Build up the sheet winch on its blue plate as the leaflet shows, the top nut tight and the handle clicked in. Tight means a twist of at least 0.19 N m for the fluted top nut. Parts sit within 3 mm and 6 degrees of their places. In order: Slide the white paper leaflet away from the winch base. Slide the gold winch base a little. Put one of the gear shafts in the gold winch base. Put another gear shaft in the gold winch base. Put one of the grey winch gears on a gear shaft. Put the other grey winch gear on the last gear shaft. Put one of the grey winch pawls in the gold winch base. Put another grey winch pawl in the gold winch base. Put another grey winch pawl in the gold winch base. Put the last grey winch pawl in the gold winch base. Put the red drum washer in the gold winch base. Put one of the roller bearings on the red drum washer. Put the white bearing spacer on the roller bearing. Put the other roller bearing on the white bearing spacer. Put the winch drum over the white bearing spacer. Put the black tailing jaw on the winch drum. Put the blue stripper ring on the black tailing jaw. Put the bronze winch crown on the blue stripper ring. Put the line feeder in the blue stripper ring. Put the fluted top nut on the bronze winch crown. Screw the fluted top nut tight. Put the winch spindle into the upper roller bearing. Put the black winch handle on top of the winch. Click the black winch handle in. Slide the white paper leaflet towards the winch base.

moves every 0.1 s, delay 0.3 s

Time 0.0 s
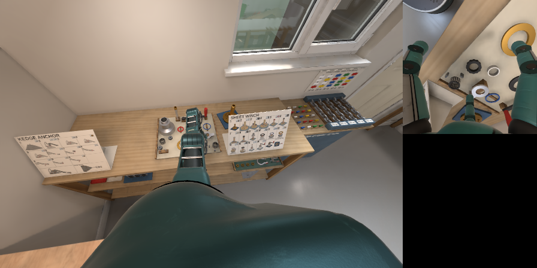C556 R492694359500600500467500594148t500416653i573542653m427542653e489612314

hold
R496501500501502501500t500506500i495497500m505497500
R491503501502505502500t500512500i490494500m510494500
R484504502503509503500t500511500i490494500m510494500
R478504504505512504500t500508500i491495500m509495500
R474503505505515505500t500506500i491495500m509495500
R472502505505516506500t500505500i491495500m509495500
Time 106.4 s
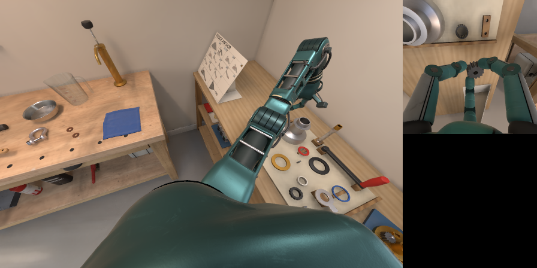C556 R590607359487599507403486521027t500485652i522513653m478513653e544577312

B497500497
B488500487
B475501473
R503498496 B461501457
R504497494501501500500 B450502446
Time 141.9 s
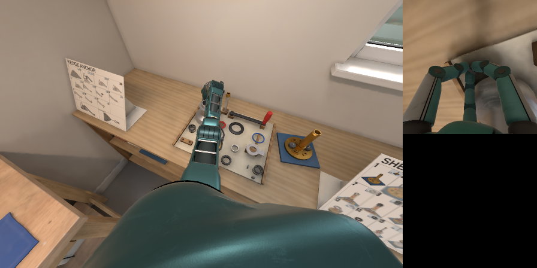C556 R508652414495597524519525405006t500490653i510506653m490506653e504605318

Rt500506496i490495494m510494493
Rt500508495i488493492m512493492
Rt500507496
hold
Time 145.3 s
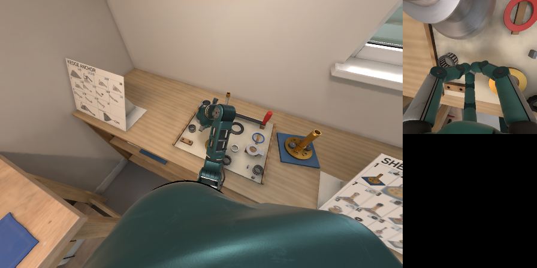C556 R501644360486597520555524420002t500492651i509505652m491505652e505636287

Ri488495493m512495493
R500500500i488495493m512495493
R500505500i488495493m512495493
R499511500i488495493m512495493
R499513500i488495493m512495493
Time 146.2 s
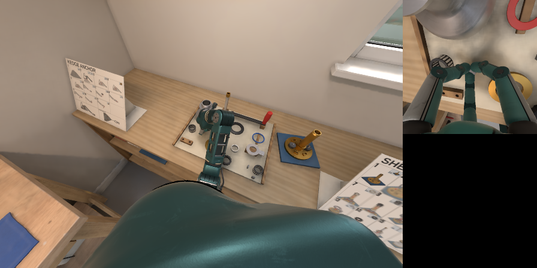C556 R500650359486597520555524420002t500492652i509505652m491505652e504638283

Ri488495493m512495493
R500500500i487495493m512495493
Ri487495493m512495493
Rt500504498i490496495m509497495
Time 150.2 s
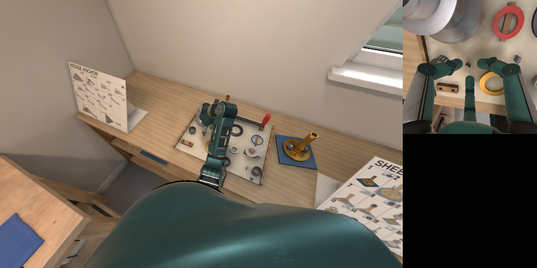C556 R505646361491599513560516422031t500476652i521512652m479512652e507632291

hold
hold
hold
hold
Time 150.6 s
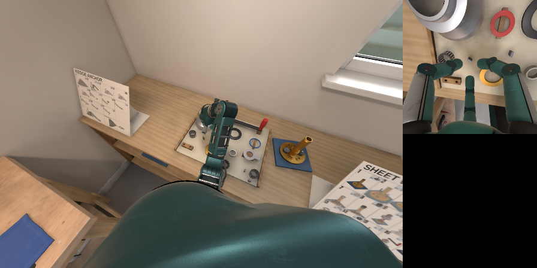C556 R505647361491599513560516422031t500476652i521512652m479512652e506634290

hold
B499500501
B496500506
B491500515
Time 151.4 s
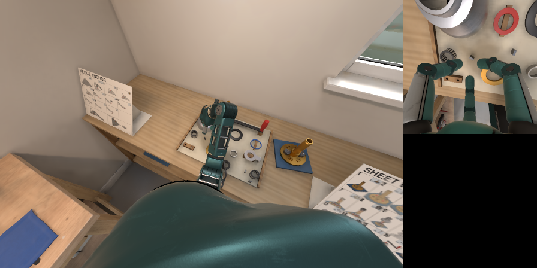C556 R505647361491599513560516422031t500476652i521512652m479512652e506634289

R500499499 B461499551
B456499559
B453498567
R500500500 B450498573
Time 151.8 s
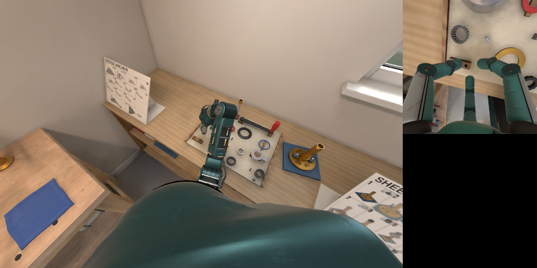C556 R505647361491599513560516422031t500476652i521512652m479512652e506634288

B449498577
R500500500 B448498580
B447497583
B448497583
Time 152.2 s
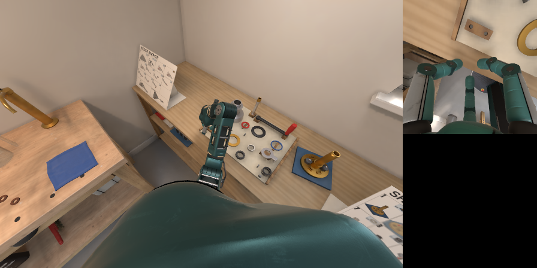C556 R505647361491599513560516422031t500476652i521512652m479512652e506634288

B449497580
B452498577
B455498572
B459498568
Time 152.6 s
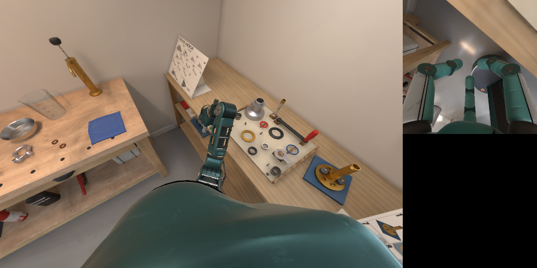C556 R505647361491599513560516422031t500476652i521512652m479512652e505634288

B464498561
B469499551
B475499540
R501500501 B481500531
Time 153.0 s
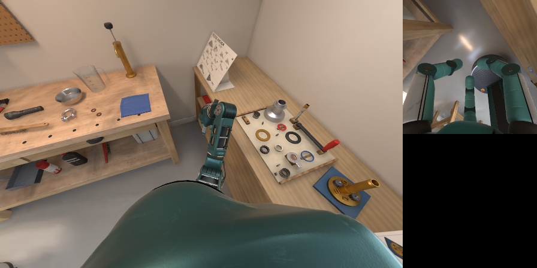C556 R505647361491599513560516422031t500476652i521512652m479512652e505634289

B488500522
R501501502 B494500511
R501501502 B498500500
B500500486
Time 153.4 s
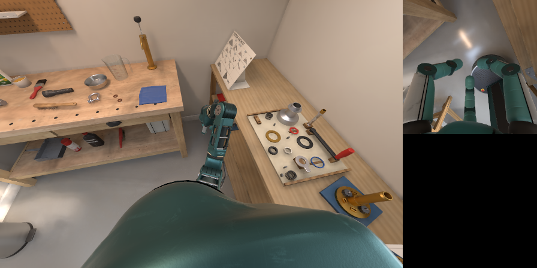C556 R505647361491599513560516422031t500476652i521512652m479512652e506634290

B501500472
R501500499 B501500458
R502500499 B500500447
B499500437
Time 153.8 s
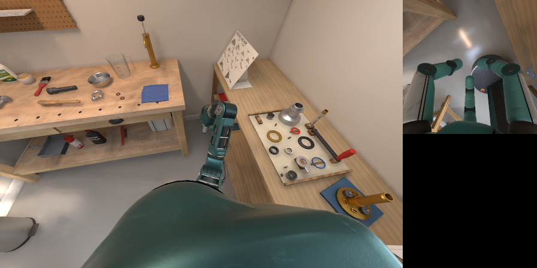C556 R506647361491599513560516422031t500476652i521512652m479512652e507634290

B500500429
B500500423
B500500420
B500500419
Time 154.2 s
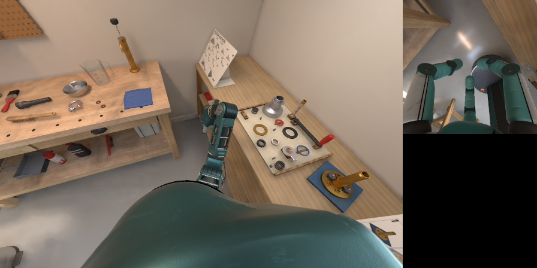C556 R506647361491599513560516422031t500476652i521512652m479512652e508634290

R501499500 B500500421
B500500425
R500500500 B499500432
B500500441
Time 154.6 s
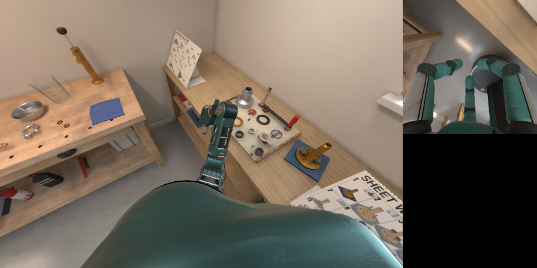C556 R506647361491599513560516422031t500476652i521512652m479512652e508634290

B500500452
R499500500 B500500464
R498500500 B499500477
B500500490
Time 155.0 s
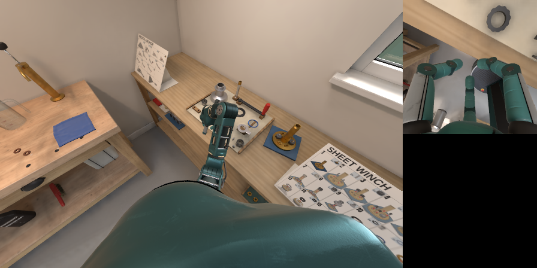C556 R506647361491599513560516422031t500476652i521512652m479512652e507634290

hold
R499500500
hold
hold
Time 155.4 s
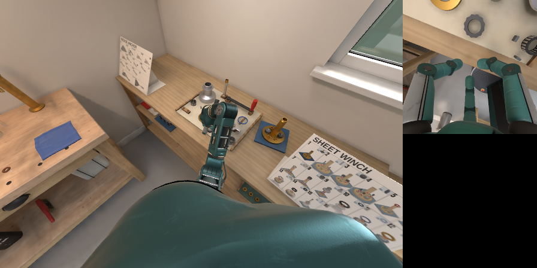C556 R505647361491599513560516422031t500476652i521512652m479512652e506634290

hold
R508503501498498498500t500502500i498499500m502499500
R517507503495497496500t500501500
R528511504492495493500t500504499i494497498m506497498
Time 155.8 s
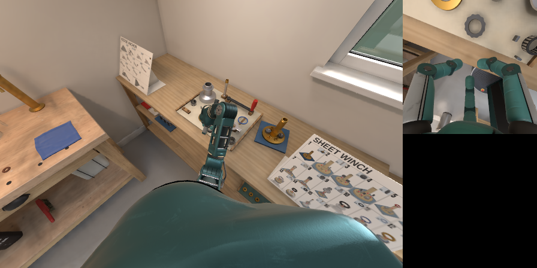C556 R505647361491599513560516422031t500476652i521512652m479512652e506634290

R536515505490493491500t500503500i498499500m503498500
R541517505489492490500t500502499i497498499m503498499
R540516504489492491500t500500501i501500501m500500501
R533515503491493492500t500501500i499499500m502499500
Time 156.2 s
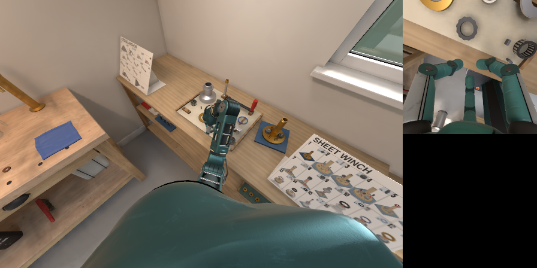C556 R514650362498600505565505424024t500479652i517510651m483510651e510630295

R523514502493494493500t500504499i495497498m505497498
R513515501496497495500t500500501i500500501m499500501
R506515501498499497500t500499501i502501501
R502510500
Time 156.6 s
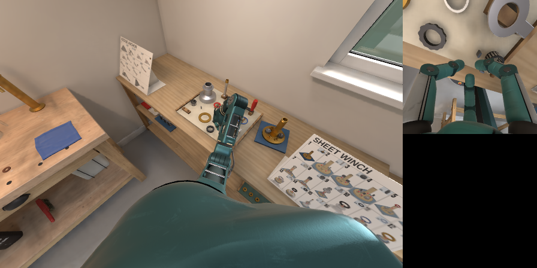C556 R529657363510599490573486433021t500481652i516509652m484509652e514624300

hold
R500500500
R500500500
R500501500
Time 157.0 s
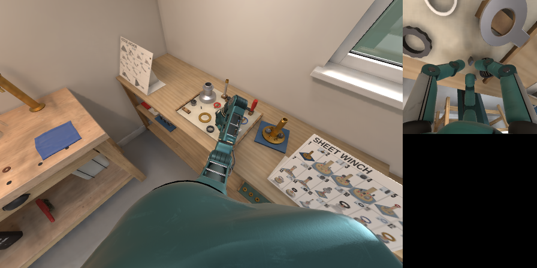C556 R532662363514598487573482434022t500481653i517510652m484510653e514624300

R500507500
R500513501
R500516501
R500514500
R500509500
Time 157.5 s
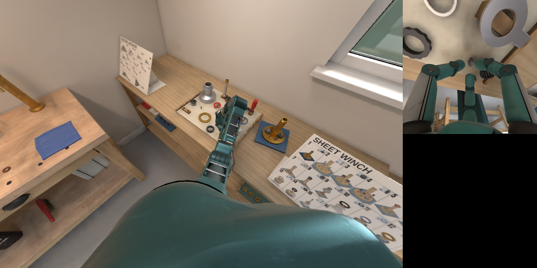C556 R532664363514598488573482434022t500481653i517510652m483510653e514625300

R500503500
hold
hold
Rt500504500i496498500m504498500
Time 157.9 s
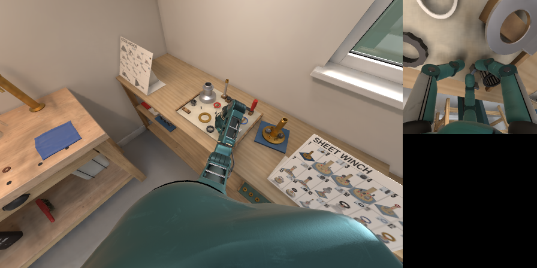C556 R532669363514598488573482434022t500481652i517510652m483510653e514625299

Rt500503499i496498499m505497498
Rt500507497i492495496m509495495
Rt500509496i489494494m512493494
Rt500507497i490494495m510494495
hold
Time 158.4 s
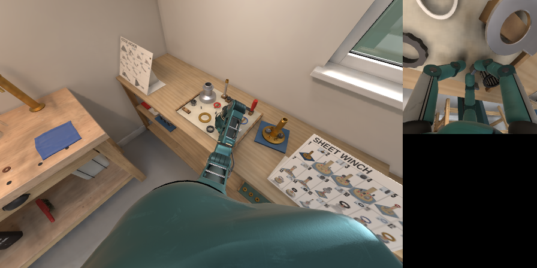C556 R532669363514598488573482434016t500484652i515508652m486508652e514625299

hold
Rt500493502i494497497m506497497
Rt500493503
Rt500492503
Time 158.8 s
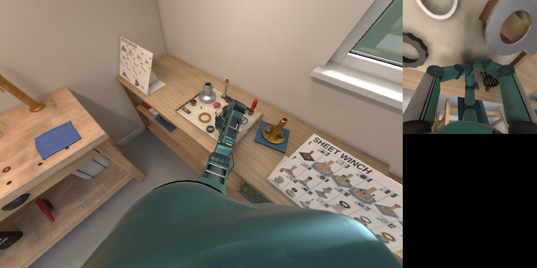C556 R532669363514598488573482434009t500492648i514508651m488507651e514625299

Rt500493502
Rt500494501
Ri495497498m504497498
hold
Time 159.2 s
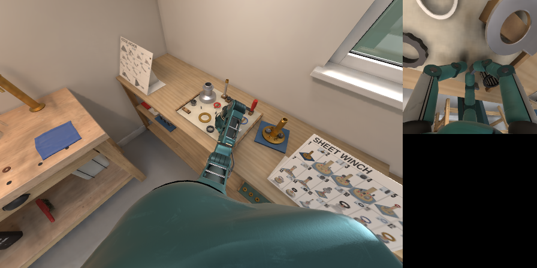C556 R532669363514598488573482434014t500484651i514508651m488507651e514625299

hold
hold
R499490501
R498478504
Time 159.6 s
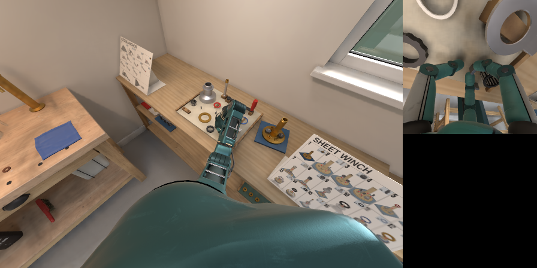C556 R532669363514598488573482434018t500479652i514508652m488507652e514625299

R494466512499502500500
R490460519497504500500
R486457523497505499500
R485458522498505498500
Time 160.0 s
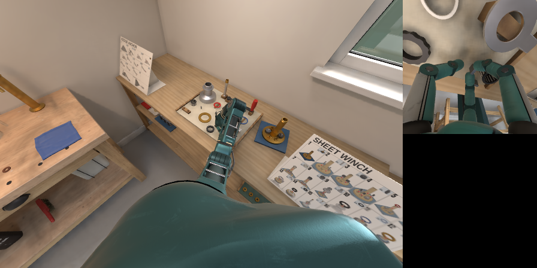C556 R531663364514598488573482434018t500479652i514508652m487507652e514622302

R486466517499504498500
R490475512
R495487506500501500500
hold
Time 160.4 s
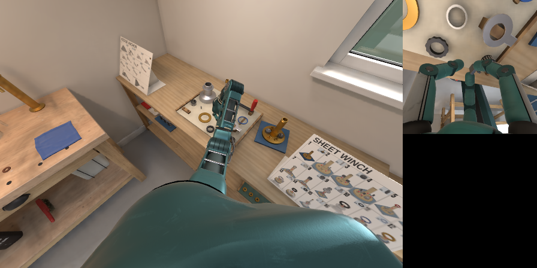C556 R526646373514598483568478430018t500479652i514508652m487507652e512611313

hold
hold
B500500497
B500500490
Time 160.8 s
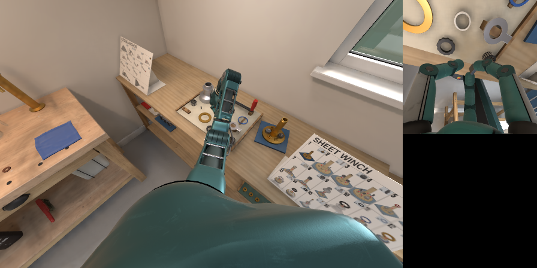C556 R524641375514597483567478429018t500479652i514508652m487507652e512608315

B500500485
B501500488
B506500488
B517500478
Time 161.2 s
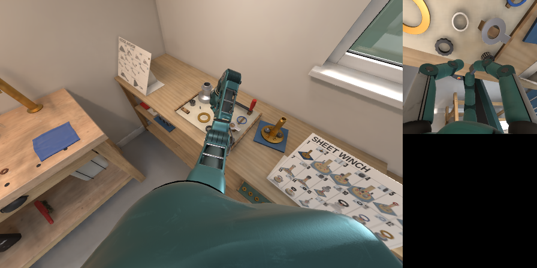C556 R524641375514597483567478429018t500479652i514508652m487507652e512608315

B531499460
R500502503 B543498445
R501503504 B551497435
B555497431
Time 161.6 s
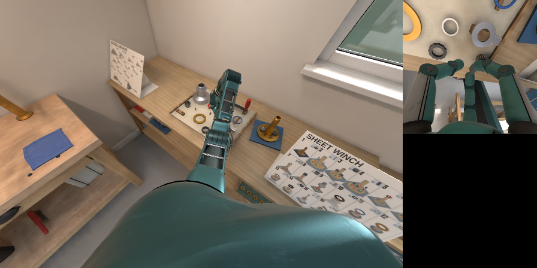C556 R524640376514598484567478429018t500479652i514508652m487507652e512609316

R502500500500501500500 B555497430
B549497436
B541498446
R500499498 B530499462
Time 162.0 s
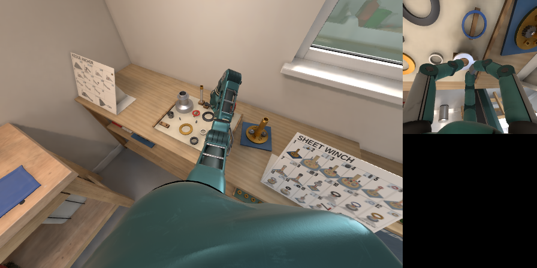C556 R524641375514597483567478429018t500479652i514508652m487507652e512608314

R499499498 B517499480
B505500487
B499500480
B499500463
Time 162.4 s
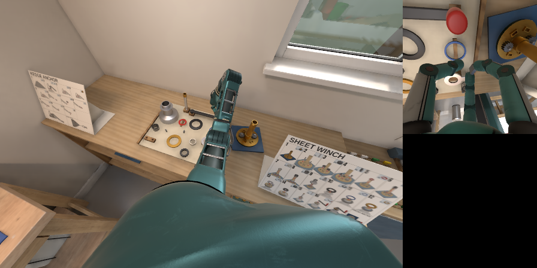C556 R524642375514597483566478429018t500479652i514508652m487507652e512608313

B500500451
B500500451
B500500464
B500500484
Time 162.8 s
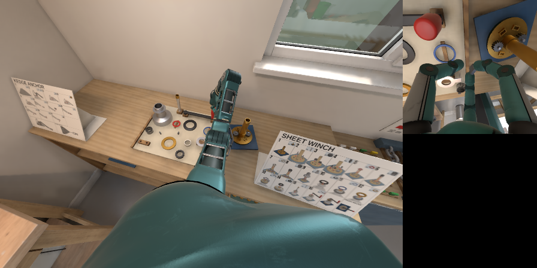C556 R524641376514598483566478428018t500479652i514508652m487507652e512609315

R498498499
R497499500500499499500
hold
hold
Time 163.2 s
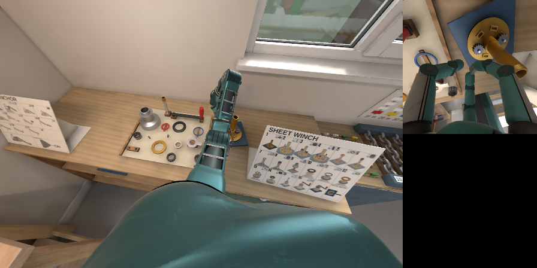C556 R524641375514598483566478428018t500479652i514508652m487507652e512609315

R501500500
hold
hold
hold
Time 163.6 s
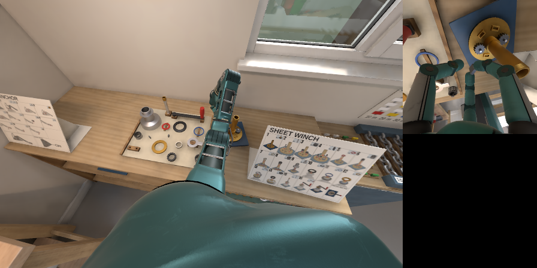C556 R524641375515597483567477429018t500479652i514508652m487507652e511609314

R501501501
R506506506500503500500
R512512511501506501500
R518519517502509501500
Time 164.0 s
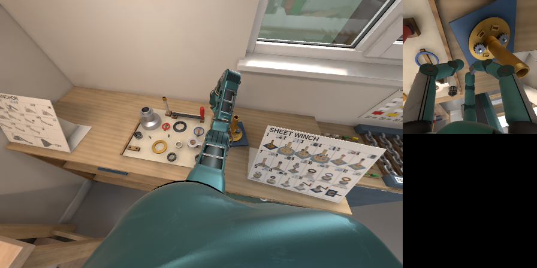C556 R524641375515597483567477429018t500479652i514508652m487507652e512608315

R521523520503511501500
R520521517503510501500
R517519510503508501500
R514517499502505500500
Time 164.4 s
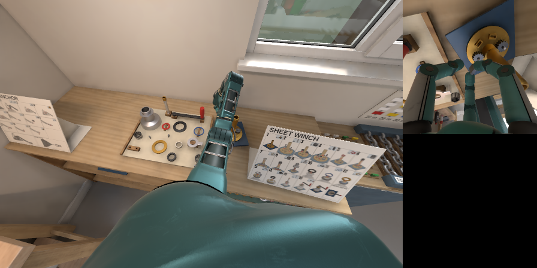C556 R530648382512598483558479421018t500479652i514508652m487507652e515604316

R512517490
R508517489
R505516492
R502510496
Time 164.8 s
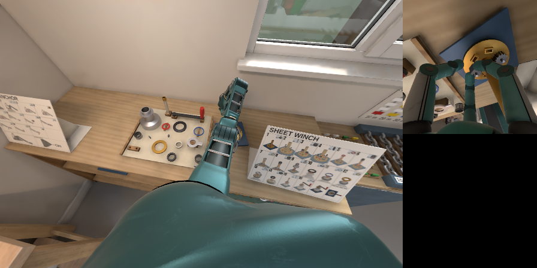C556 R536656382510598484552482417018t500479652i514508652m487507652e518605315

hold
hold
hold
hold
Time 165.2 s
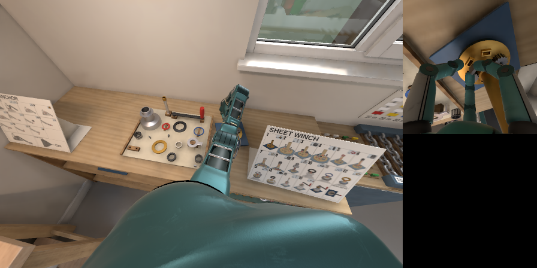C556 R538660380510598485552482417018t500479652i514508652m487507652e518608313

R500502502500499501500
R500504504500497501500
R500504504500498501500
R500502502
R500502499
R500503497
